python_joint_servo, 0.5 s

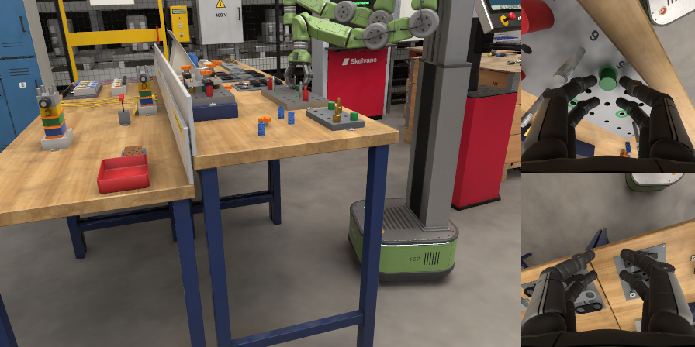R joints 26 8 86 23 108 161 -8, 511 -407 1070, 0 0 -100, 0 100 0, 36, tips 18 -26 146, 18 26 147, -18 26 147, -18 -26 147. L joints -25 -8 72 42 36 -132 41, 515 55 929, 11 19 -98, -87 49 0, 31, tips 18 23 147, 18 -24 147, -18 -21 146, -18 21 146. Torso joints 747. Base. Camera 666 1796 1225, 1 -93 -37, -100 0 -4
right.servo_j([0.453, 0.142, 1.503, 0.404, 1.892, 2.812, -0.132])
right.gripper.move(0.036)
right.move_thumb(0.018, -0.026, 0.146)
right.move_index(0.018, 0.026, 0.147)
right.move_middle(-0.018, 0.026, 0.147)
right.move_ring(-0.018, -0.026, 0.147)
left.servo_j([-0.433, -0.137, 1.251, 0.742, 0.627, -2.311, 0.709])
left.gripper.move(0.031)
left.move_thumb(0.018, 0.023, 0.147)
left.move_index(0.018, -0.024, 0.147)
left.move_middle(-0.018, -0.021, 0.146)
left.move_ring(-0.018, 0.021, 0.146)
torso.move(0.747)
base.move(0.000, 0.000, 0.000)

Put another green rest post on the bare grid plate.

right.servo_j([0.453, 0.141, 1.505, 0.404, 1.891, 2.812, -0.132])
right.gripper.move(0.035)
right.move_thumb(0.018, -0.026, 0.147)
left.servo_j([-0.408, -0.168, 1.412, 0.703, 0.742, -2.466, 0.732])
left.move_index(0.018, -0.023, 0.147)
left.move_middle(-0.018, -0.023, 0.147)
left.move_ring(-0.018, 0.024, 0.146)
